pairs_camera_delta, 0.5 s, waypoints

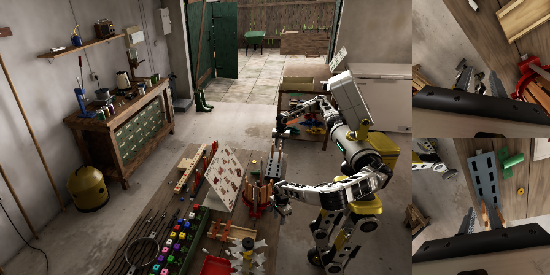R 506 59 1787, 7 86 50, -95 -11 31, 29. L 369 415 1316, 8 86 51, -43 -43 79, 38. Base. Camera 1966, -7 -86 -51

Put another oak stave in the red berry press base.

R: position x=+22 y=+16 z=+66 rotation rx=+0.1 ry=+0.0 rz=+0.0 | L: position x=+0 y=+0 z=+0 rotation rx=-0.1 ry=+0.0 rz=+0.0
